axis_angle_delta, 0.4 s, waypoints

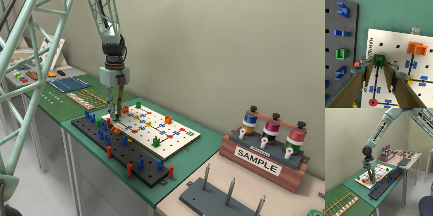R 650 523 43, 0 0 -100, 100 -1 0, 29. Base. Camera 103 -249 530, 69 58 -43, 67 -74 7

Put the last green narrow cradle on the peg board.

position: -0.1 0.0 1.5; gripper: 2.8
base: 0.0 0.0 0.0
